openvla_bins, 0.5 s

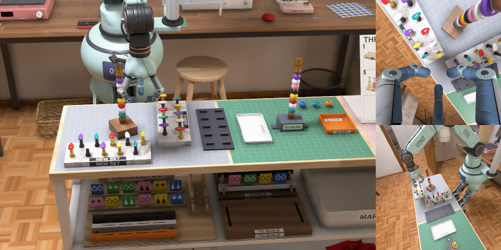R -138 -77 1562, -2 84 55, 81 -31 50, 36, tips 0 -26 133, 22 13 132, -22 13 133. Base. Camera 965, 1 -84 -54

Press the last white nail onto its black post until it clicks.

162 125 158 128 128 128 64 128 128 128 128 128 128 128 128 128 128 128 128
